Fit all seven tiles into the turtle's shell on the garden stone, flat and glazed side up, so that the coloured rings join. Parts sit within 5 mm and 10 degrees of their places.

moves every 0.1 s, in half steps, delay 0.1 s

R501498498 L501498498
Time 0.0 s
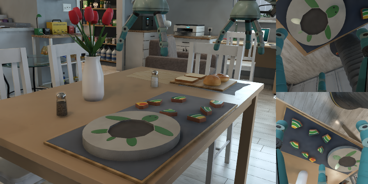C515 R584523485501600500442500419142t500418647i571541647m429541647e639481525 L505520442500600500558500582142t500582647i571459647m429459647e516465372

B503504504
B511513514
B521525527
L488504491 B529536538
B534544545
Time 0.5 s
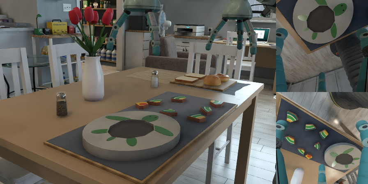C515 R568523479500600500447500415142t500418647i571541647m429541647e618481521 L492520430500600499553501585142t500582647i571459647m429459647e506466361

B536546547
L506494496 B533542544
R514494501 B526533536
B517522524
hold
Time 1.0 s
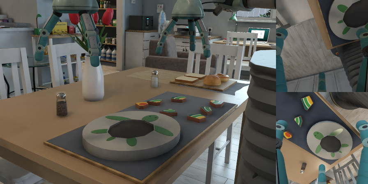C515 R530523458501600501460501409142t500418647i571541647m429541647e578481510 L462521399501600500540499592142t500582647i571459647m429459647e488465334

hold
hold
hold
hold
hold
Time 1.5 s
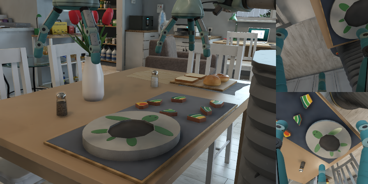C515 R532523459501600500460500408142t500418647i571541647m429541647e577481509 L464520401500600500540500592142t500582647i571459647m429459647e488465334

hold
hold
hold
hold
hold
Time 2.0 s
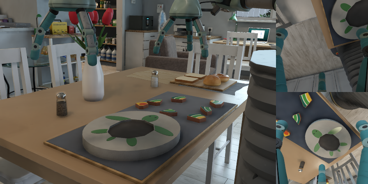C515 R531523459501600500460500408142t500418647i571541647m429541647e577481509 L463520400500600500540500592142t500582647i571459647m429459647e488465334

hold
hold
hold
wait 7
Rt500501500i499500500m501500500 L501496496
R499502504500498500500t500509500i492496500m508496500 L501496486
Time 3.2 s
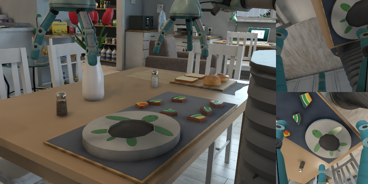C515 R531523459501600500460500408142t500418647i570541647m429541647e577481509 L463520400500600500540500592142t500582647i571459647m429459647e488465334

R496508511500496500500t500512500i490494500m510494500 L501498470
R489516522500492500500t500511500i491494500m509494500 L500498446
R486524531500490500500t500508499i491495499m509495499 L497498426
R480532540500488500500t500506500i491495500m509495500 L496496406
R475536546502486501500t500505500i491495500m509495500 L495498397
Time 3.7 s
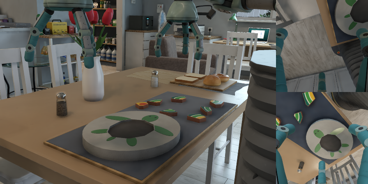C515 R529527464501600500465500406113t500434647i555532647m445532647e579482510 L462520389500600500540500592142t500582647i571459647m429459647e488465323

R474538550502484501500t500506500i490494500m510494500 L496498400
R474540550501484503500t500507500i490494500m510494500 L496498411
R474540550499484502500t500508500i490494500m510494500 L497498432
R476542551499484502500t500508500i490494497m510494497 L499498454
R476542551500484500500t500508500i490494493m510494493 L501498475
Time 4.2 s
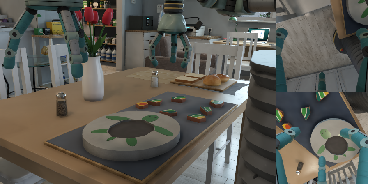C515 R523536475500600500476500403083t500445647i540523646m460523646e582486512 L461520371500600500540500592142t500582647i571459647m429459647e490466307

R475542553502484501500t500508500i490494489m510494489
R473542552502484501500t500509499i495497494m505497494
R474542550502484501500t500512493i496498494m504498494
R475544548500484500500t500512490i497498496m503498496
R475544548499484502500t500511489i499499498m501499498
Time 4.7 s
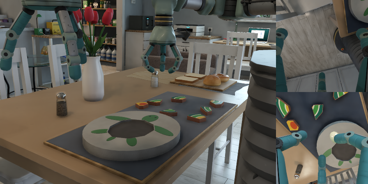C515 R517546486501600500488500401054t500462640i529517635m471517635e582490512 L461520370500600500540500592142t500582647i571459647m429459647e491466306

R474546550499484502500t500506498i496498498m504498498
R476548551501484503500t500498502i499500499m501500499
R474546550502484501500t500500499
R474548550502484501500i499499499m501499499
R474550550502484501500t500502495i501500499m499500499
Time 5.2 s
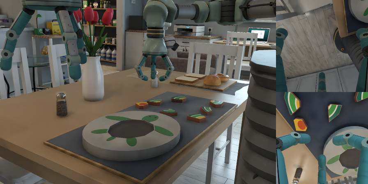C515 R511556497501600500501500400048t500467636i527516633m473516633e580494511 L461520370500600500540500592142t500582647i571459647m429459647e491466306

R474552550501484503500t500501497i501500500m499500500
R475556548501484503500
R477556549499486502500
R478556545500486500500
R480552540502488501500
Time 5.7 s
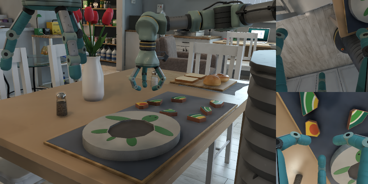C515 R505569508500600499512499401048t500468633i528516633m472516633e576500508 L461520370500600500540500592142t500582647i571459647m429459647e491466306

R484544530502490501500
R490532520 L501496498
R496518511
hold
hold
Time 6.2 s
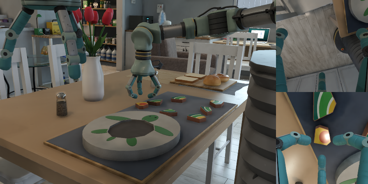C515 R503576512500600500516500401048t500468633i528516633m472516633e572503505 L461520370500600500540500592142t500582647i571459647m429459647e491465306

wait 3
R503494497
L505496498
R503492497
hold
hold
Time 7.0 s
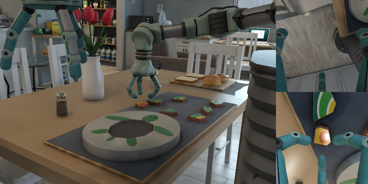C515 R503575512500600500516500401048t500468633i528516633m472516633e573503505 L461520370500600500540500592142t500582647i571459647m429459647e491465306

hold
R503526499500498500500
R504552500
R505560498
R503542499t500504500i497498500m503498500
Rt500510500i496498500m504498500
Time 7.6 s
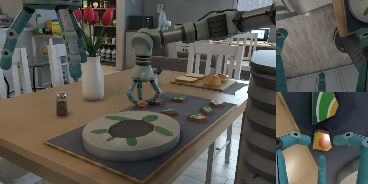C515 R503583512500600500517500401048t500468633i528516633m472516633e572508504 L461520370500600500540500592142t500582647i571459647m429459647e491465306

Ri495498500m505498500
R503498497t500502500i495498500m505498500
Rt500500499i498498499m502499499
Rt500503498i496497497m504497497
Rt500506497i493496496m507496496
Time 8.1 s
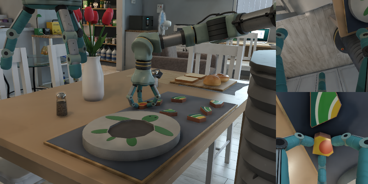C515 R503585512500600500517500401039t500474633i524514633m476514633e572509503 L461520370500600500540500592142t500582647i571459647m429459647e491465306

Ri492496496m507496496
R503494499t500506497
R503484499i493495496
R501472496
R499454480500498500500
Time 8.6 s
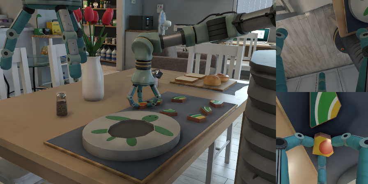C515 R503584512500600500517500401038t500474633i524514632m476513632e572508504 L461520370500600500540500592142t500582647i571459647m429459647e491465306

R497440458500496500500
R491432425500492500500
R487436396500488500500
R483456367500486500500i493494496m504498499
R481478351500484500500 L501498498
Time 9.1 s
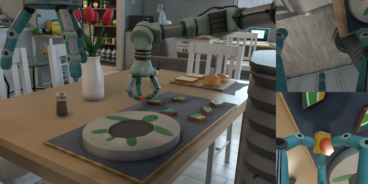C515 R501572499500600500522500402036t500474633i524515633m478512631e571502504 L461520370500600500540500592142t500582647i571459647m429459647e491465306

R478492341498484499500t500504498i495494497m501500500
R479498339498482499500
R479498339498482499500
R480498342500482500500i496494497
R481502355500484500500
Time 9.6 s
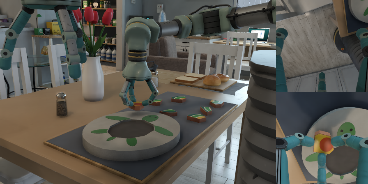C515 R496571466500600500534500406037t500474633i524514633m478512632e558503494 L461520370500600500540500592142t500582647i571459647m429459647e491465306

R483506373499486502500t500505497i495494496m502500499
R488512405497490501500t500506497i494493496m503499499
R491514434i493493496
R497510464
R501504486500498500500
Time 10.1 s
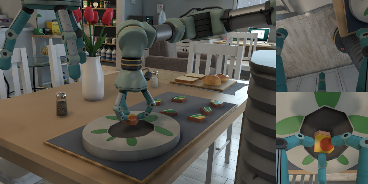C515 R492573443500600500542500409036t500475633i525514633m479512632e549506484 L461520370500600500540500592142t500582647i571459647m429459647e491465306

Ri492493495
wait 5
R504498501
hold
hold
R499494504499510497500
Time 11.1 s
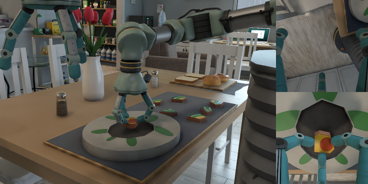C515 R492574442500600500543500409036t500475633i525514633m479512632e549506484 L461520370500600500540500592142t500582647i571459647m429459647e491465306

R495492507495520496500t500507497i492492495m501499500
R494498504495520496500
R499508504
R502514501
R502516501
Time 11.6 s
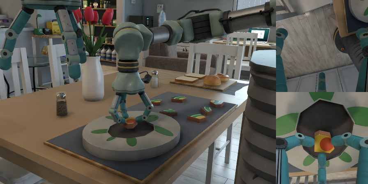C515 R491575443502600498533497406036t500475633i525514633m479512632e549507483 L461520370500600500540500592142t500582647i571459647m429459647e491465306

R502514501
R503514499t500504497i494494496
Rt500502499i498498499m501500500
Rt500499500i501500500m499500500
Rt500498500i502501500m498501500
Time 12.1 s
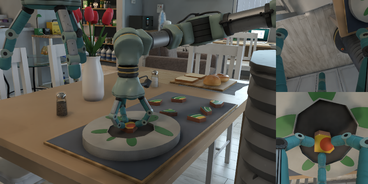C515 R491578442502600498533497406037t500475633i525514633m479512632e549509482 L461520370500600500540500592142t500582647i571459647m429459647e491465306

Rt500496500i503502500m497502500
Ri501501500m496502500
Ri499500500
Rt500499500
R502496501
R504486501
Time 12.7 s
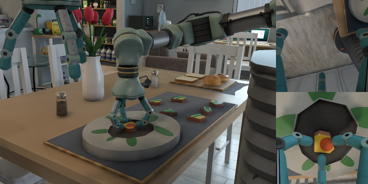C515 R491578442502600498533497406043t500471633i526515633m474514632e549509482 L461520370500600500540500592142t500582647i571459647m429459647e491465306

R506474502500498500500
R514460508500486500500
R526456517499472502500t500497501i503502501m497502502
R546464531501450503500t500496502i504503503m496503504
R568480541501428503500m496503503
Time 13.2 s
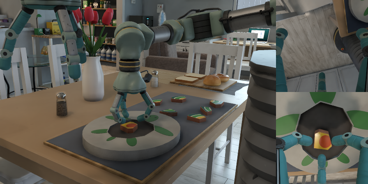C515 R494572444502600498543497410046t500469633i527516633m473515634e551504487 L461520370500600500540500592142t500582647i571459647m429459647e491465306

R583492552501408503500t500498501
R594498556499396502500
R599498560499392502500
R601498561499388502500
R601498561499388502500
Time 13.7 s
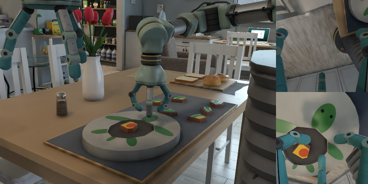C515 R512571455501600499591499459053t500466635i530517636m470517636e566498502 L461520370500600500540500592142t500582647i571459647m429459647e491465306

R601498561499388502500
R601498561499388502500
R599498560501388503500
R599504560501388503500
R597512559502390501500
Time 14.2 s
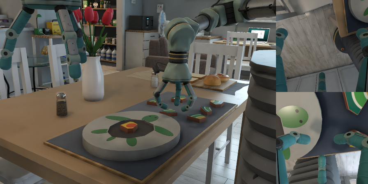C515 R533571469500600499592500540053t500466635i530517636m470517636e587491514 L461520370500600500540500592142t500582647i571459647m429459647e491465306

R590520555502398501500
R579524546502410501500
R560522534502430501500
R542518525500452500500
R523508513500474500500
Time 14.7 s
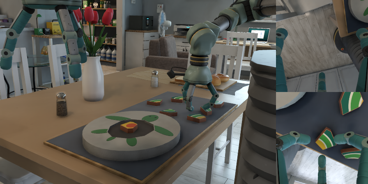C515 R550575479500600500547500588053t500466635i530517636m470517636e603489519 L461520370500600500540500592142t500582647i571459647m429459647e491465306

hold
hold
hold
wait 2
R501498496
R500498496
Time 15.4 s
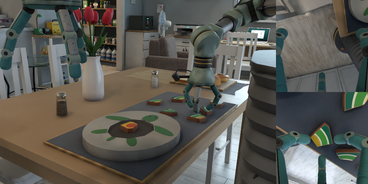C515 R552576481500600500540500592053t500466635i530517636m470517636e604489519 L461520370500600500540500592142t500582647i571459647m429459647e491465306

hold
hold
hold
R502512501
R501526503
R501534503
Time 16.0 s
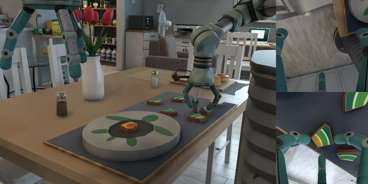C515 R551578480500600500540500592053t500466635i530517636m470517636e604490519 L461520370500600500540500592142t500582647i571459647m429459647e491465306

R500532500
R500526500
R501522498t500503499i497498497m504498497
R503514499t500506498i496497497m504497497
R503506499t500505498m504497497
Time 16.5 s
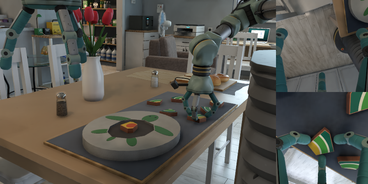C515 R551584481500600500540500592049t500468634i528517634m472516634e602494518 L461520370500600500540500592142t500582647i571459647m429459647e491465306

Rt500500499i497498499m503498499
Rt500497501i498499499m502499499
Rt500500501i496497498m504498498
Rt500503499i493496496m507496496
Rt500505498i492496496m508496496
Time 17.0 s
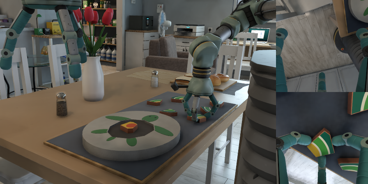C515 R551585481500600500540500592044t500468634i525514632m475515632e602494518 L461520370500600500540500592142t500582647i571459647m429459647e491465306

R501496498i493497497m507496497
R501486498t500504499
R501472496
R495452491500512500500
R485440483500526500500
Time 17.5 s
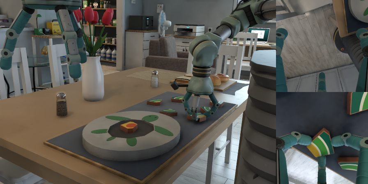C515 R551583481500600500540500592042t500469634i524514632m475514632e603492518 L461520370500600500540500592142t500582647i571459647m429459647e491465306

R469434471500548500500
R456440459501566498500
R443458448501584498500
R437478441500596500500
R436492438500604500500e414526468
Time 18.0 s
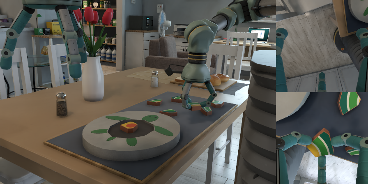C515 R543571473500600500575500566042t500469634i524514632m475514632e592491516 L461520370500600500540500592142t500582647i571459647m429459647e491465306

R434496438500606500500e418528468
R433496440498606499500e417528461
R434498438497604501500
R434498438499604502500
R434498438500604500500
